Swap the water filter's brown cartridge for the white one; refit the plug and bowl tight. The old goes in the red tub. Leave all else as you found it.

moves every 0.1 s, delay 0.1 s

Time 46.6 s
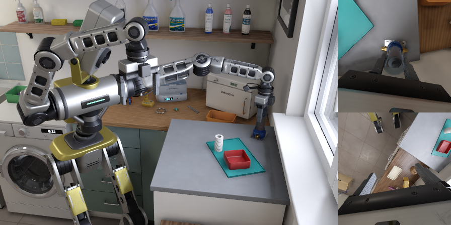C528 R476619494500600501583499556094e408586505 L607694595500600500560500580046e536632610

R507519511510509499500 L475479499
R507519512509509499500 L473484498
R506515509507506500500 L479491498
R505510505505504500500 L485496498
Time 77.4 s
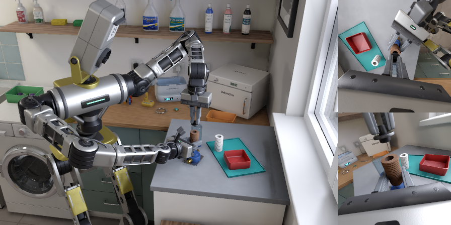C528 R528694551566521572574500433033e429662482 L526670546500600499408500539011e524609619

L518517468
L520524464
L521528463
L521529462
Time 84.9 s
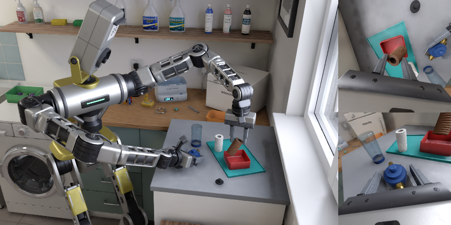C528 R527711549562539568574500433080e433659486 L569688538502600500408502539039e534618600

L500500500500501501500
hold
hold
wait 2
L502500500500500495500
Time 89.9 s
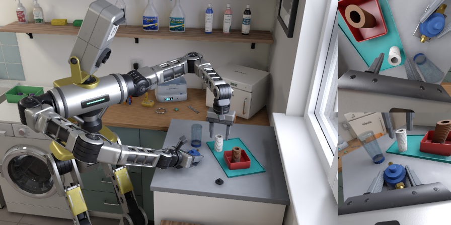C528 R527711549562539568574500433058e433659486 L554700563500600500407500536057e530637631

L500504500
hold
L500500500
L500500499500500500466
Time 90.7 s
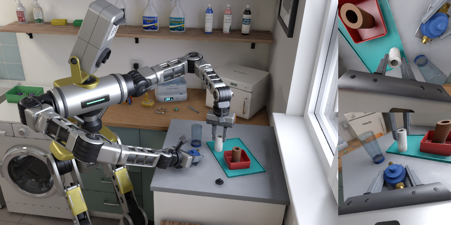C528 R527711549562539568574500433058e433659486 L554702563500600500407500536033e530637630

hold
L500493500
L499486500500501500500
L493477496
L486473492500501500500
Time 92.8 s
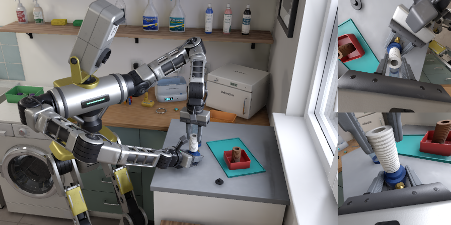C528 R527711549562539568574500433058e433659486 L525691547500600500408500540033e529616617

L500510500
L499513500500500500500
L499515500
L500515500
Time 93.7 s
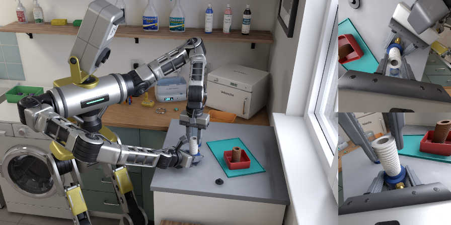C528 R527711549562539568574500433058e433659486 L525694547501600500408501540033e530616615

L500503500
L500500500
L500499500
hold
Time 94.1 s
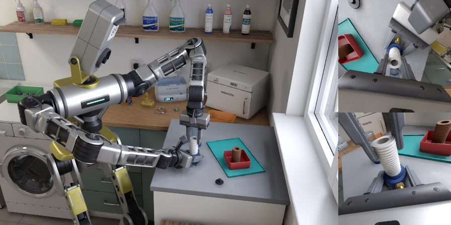C528 R527711549562539568574500433058e433659485 L525694547500600500408500540033e530616615

hold
L499504500
L499507500
L499505500
L500502501500500501518e501505502
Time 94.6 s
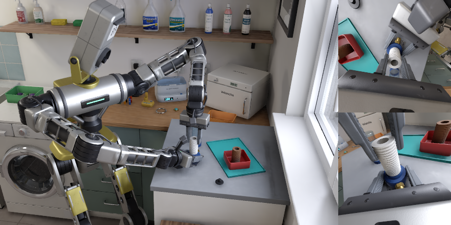C528 R527711549562539568574500433058e433659486 L525694547501600500408500540033e530616615

hold
L500501500
hold
L500498500
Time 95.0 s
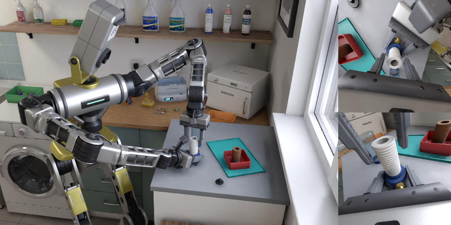C528 R527711549562539568574500433058e433659485 L525695547500600500408500540051e530617615

L500493500
L500485500
L500477499
L502473497
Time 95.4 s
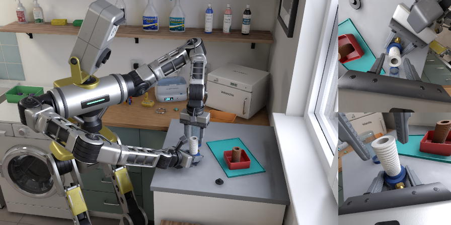C528 R527711549562539568574500433058e433659485 L525691547500600500408500540051e529616616

L508479487
L514489475
L520500464
L523507458500500500482
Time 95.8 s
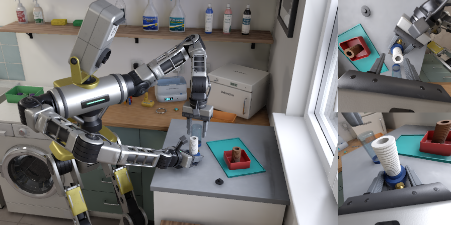C528 R527711549562539568574500433058e433659485 L528683542500600500408500540051e528611612

L525510456
L525511456
L525512457
L524513458
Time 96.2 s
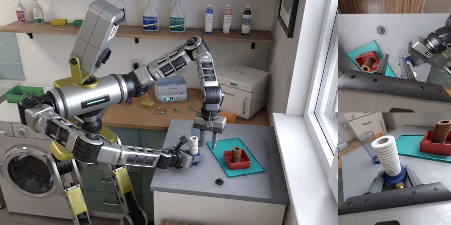C528 R527711549562539568574500433058e433659485 L538686523499600501408499540033e529609591

L521518465
L516523474
L509530486
L503533495
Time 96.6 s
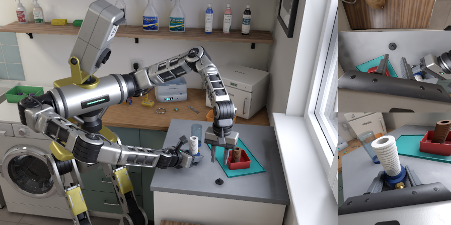C528 R527711549562539568574500433058e433659485 L547694508499600501408499540033e529615574

L501529500
L500521501
L500511501
hold
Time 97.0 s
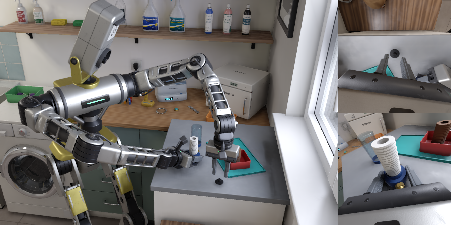C528 R527711549562539568574500433058e433659485 L547705507500600500408500540033e531620570

hold
hold
hold
L500507500
L501513500
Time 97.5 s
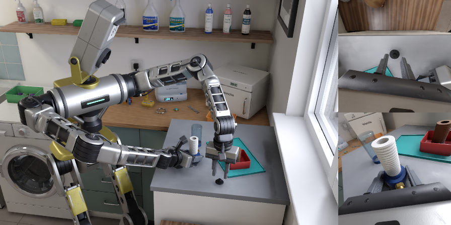C528 R527711549562539568574500433058e433659485 L547706507500600500408500540033e531621570

L501515500
L500511500
L500506500
L500502500
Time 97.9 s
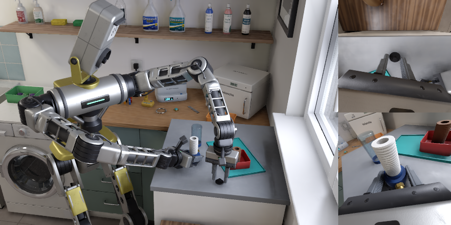C528 R527711549562539568574500433058e433659485 L548712507500600500408500540033e531623569

hold
L500500500500500500467
hold
hold
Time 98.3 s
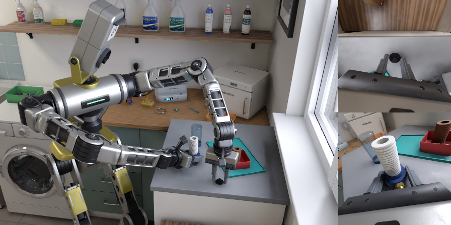C528 R527711549562539568574500433058e433659485 L548712507500600500408500540024e531624569

hold
hold
hold
L500493501
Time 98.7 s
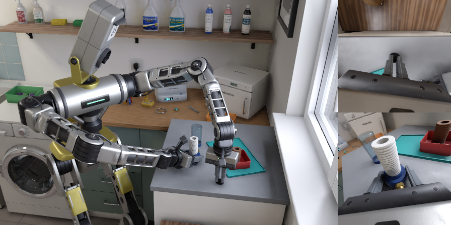C528 R527711549562539568574500433058e433659485 L548712507500600500408500540010e531624569

L500484501
L499471501
L497463504
L492460514
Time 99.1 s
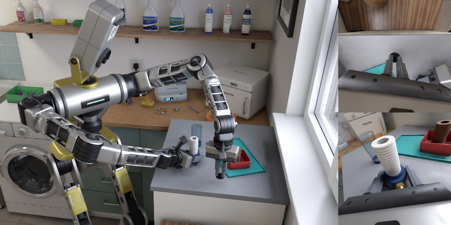C528 R527711549562539568574500433058e433659485 L547703508500600500408500540011e531620571

L486463525e499479535
L481469534e499482543
L478475539
L476481542
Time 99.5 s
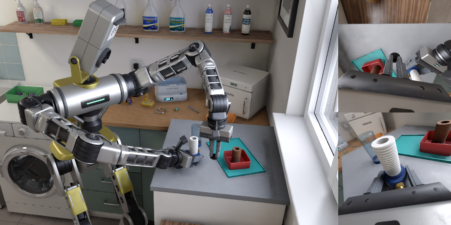C528 R527711549562539568574500433058e433659485 L541689519500600500408500540011e530612584

L476483543
L476484542
L476486542
L479492537
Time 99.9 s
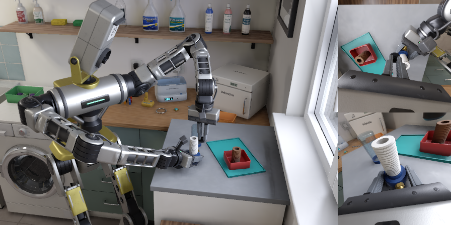C528 R527711549562539568574500433058e433659485 L531681537500600500408500540011e528609605

L483500529
L490508517e502513517
L496513507
L500510502
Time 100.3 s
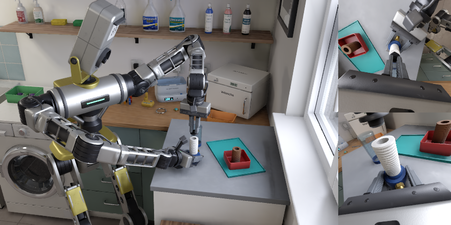C528 R527711549562539568574500433058e433659485 L525682547500600500408500540011e527613618

hold
hold
hold
L500504500
L500508500
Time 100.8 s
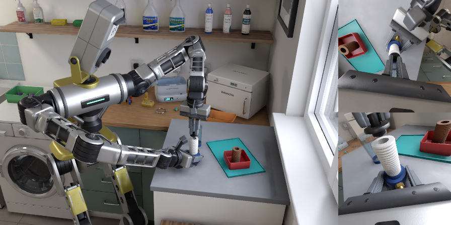C528 R527711549562539568574500433058e433659485 L525684547500600500408500540011e528615618

L500511500
L500511500
L500512500
L500511500
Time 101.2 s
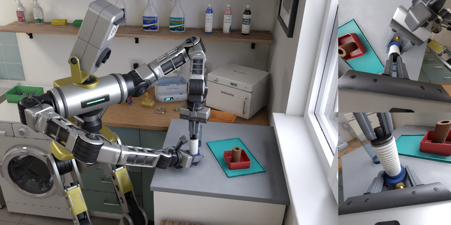C528 R527711549562539568574500433058e433659486 L525688547500600500408500540011e529615617

L500512501
hold
hold
L500509501
L500506501
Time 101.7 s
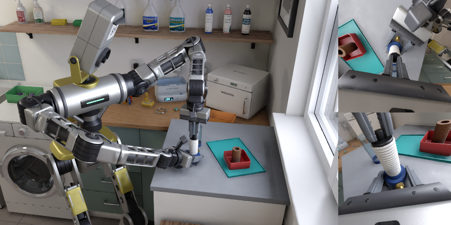C528 R527711549562539568574500433058e433659486 L525688547500600500408500540011e529615617

L500502501
L500500500
L500499500
hold
hold
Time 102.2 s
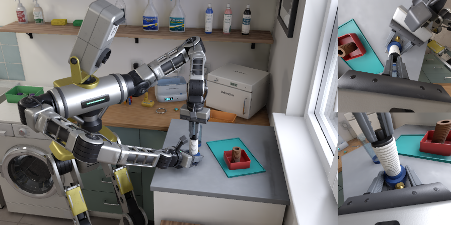C528 R527711549562539568574500433058e433659485 L525688547500600500408500540011e529615617

L500503500
L500506500
L500504501
L500502501500500500540
L500501501500500500540
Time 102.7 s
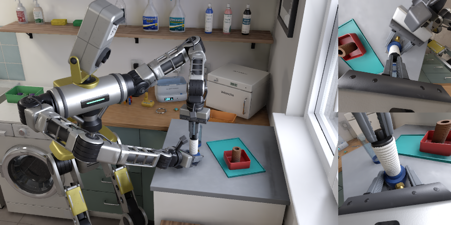C528 R527711549562539568574500433058e433659486 L525688547500600500408500540011e529615617

L500500500500500500535
hold
hold
hold
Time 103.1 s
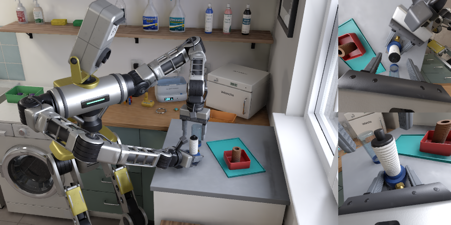C528 R527711549562539568574500433058e433659486 L525688547500600500408500540068e529615617

L500498500
L500492501500499500500
L501485503
L503481513500498500500
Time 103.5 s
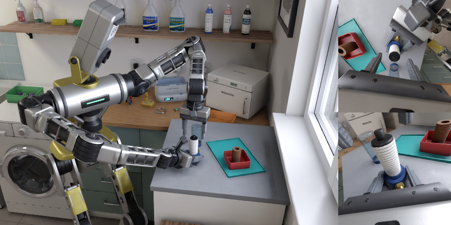C528 R527711549562539568574500433058e433659486 L525686548500600500408500539068e528615618

L504481523500497500500
L504489524500497500500
L504498520500498500500
L503502519e501533518
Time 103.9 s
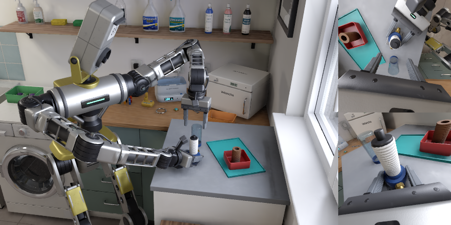C528 R527711549562539568574500433058e433659486 L527680556500600500407500536068e527621627

L503502519500499500500e503544515
L503503518e506561510
L503504516501499499500e506572499
L503505516e502558496
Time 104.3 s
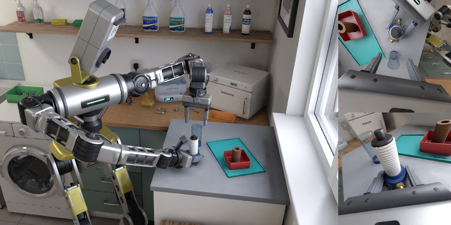C528 R527711549562539568574500433058e433659485 L528681563500600499406500535068e528640634

L503506518501499500500e494534504
L503505517501499500500e491515511
L503505516e490508513
L503506516500499500500e488506515
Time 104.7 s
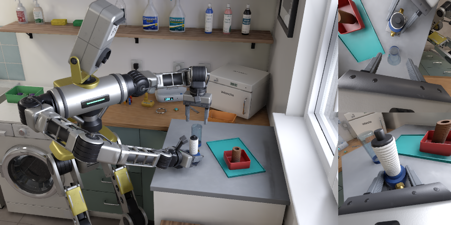C528 R527711549562539568574500433058e433659485 L530683570500600500406500533068e527658635

L502509514500499500500e489509511
L502512510e491511508
L501509505e494507506
Le498502502
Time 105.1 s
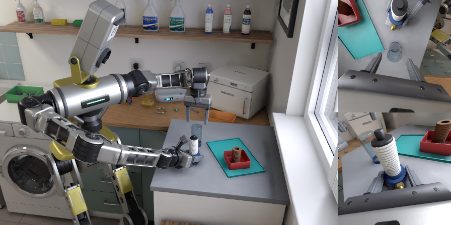C528 R527711549562539568574500433058e433659486 L531687575500600500405500532068e522662640

hold
hold
hold
L500507500e497500504
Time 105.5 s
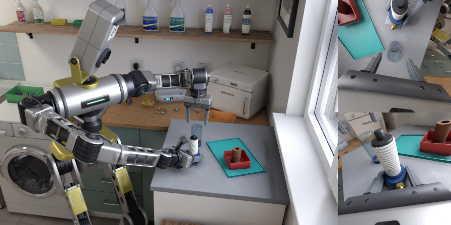C528 R527711549562539568574500433058e433659485 L531687575500600500405500532068e522663640

L500516500e495499505
L500524500
L500527500
L500522500
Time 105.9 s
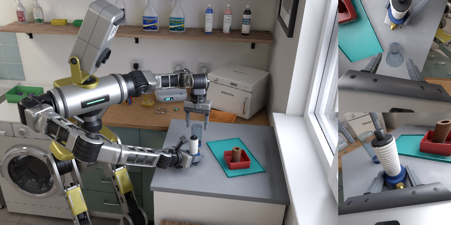C528 R527711549562539568574500433058e433659486 L531695575500600500405500532068e520663642

L500515500
hold
L500502500
hold
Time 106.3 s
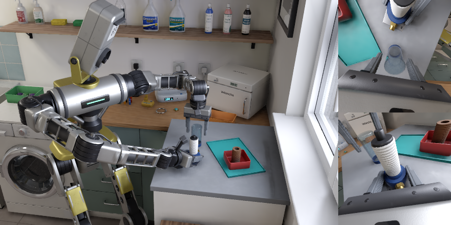C528 R527711549562539568574500433058e433659486 L531700575500600500405500532068e518666643

L500500500500500500466
hold
hold
hold
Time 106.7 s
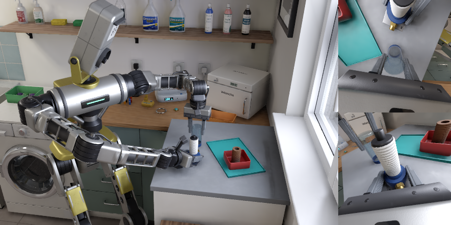C528 R527711549562539568574500433058e433659486 L531700575500600500405500532046e518666643

hold
hold
L500492500
L500483500
L500471500500501500500e508488496
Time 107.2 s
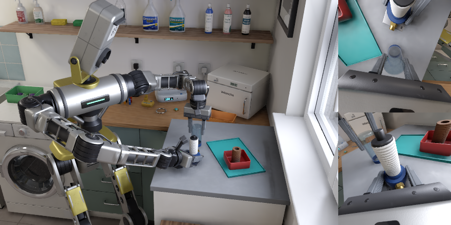C528 R527711549562539568574500433058e433659486 L531699575500600500405500532046e519665643

L500462500e510480496
L500459499500501500500
L500461497500501500500
L499465495e511474491
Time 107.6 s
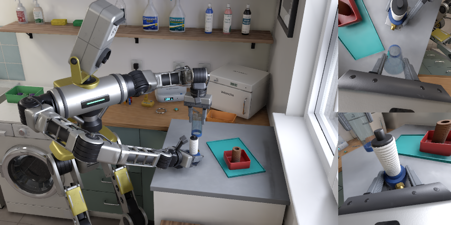C528 R527711549562539568574500433058e433659486 L531684575500600500406500534046e522659641

L498470490500501500500e511472490
L497474485
L497476482500501500500
L495481473
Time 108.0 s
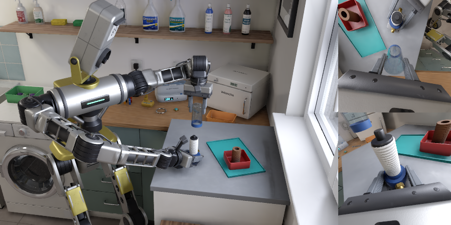C528 R527711549562539568574500433058e433659486 L530671571500600500406500535046e527648636

L492487461500501500500e512461472
L492494455
L493500457
L494507469
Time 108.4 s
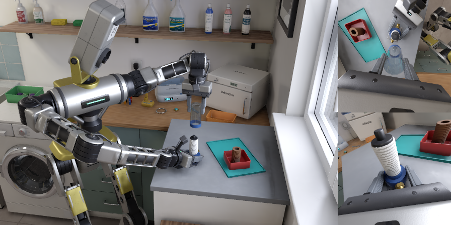C528 R527711549562539568574500433058e433659486 L527665556500600501407500536046e532633624

L497510482
L499508493
hold
hold
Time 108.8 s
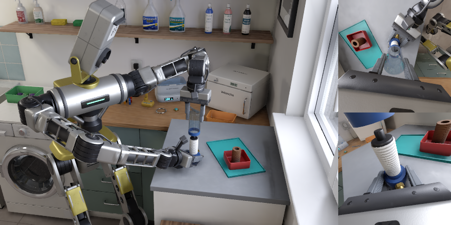C528 R527711549562539568574500433058e433659486 L525668547500600500407500536046e533627617

hold
L500507500500501500500
L500515500
L501526501500501500500
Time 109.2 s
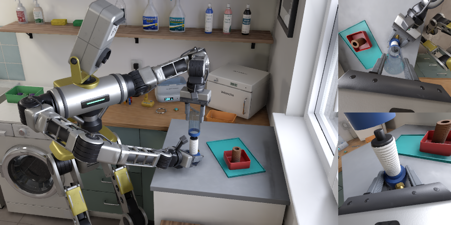C528 R527711549562539568574500433058e433659486 L525670547500600500407500537046e533628618

L501533501500502500500
L500536500
L500535500500502500500
L500527500500502500500
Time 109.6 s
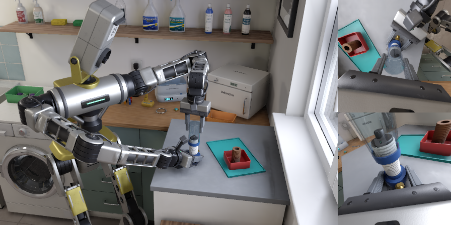C528 R527711549562539568574500433058e433659485 L525682547500600500408500538046e534632619

L500519500
L500512500
L500509500
L500505500e500499500
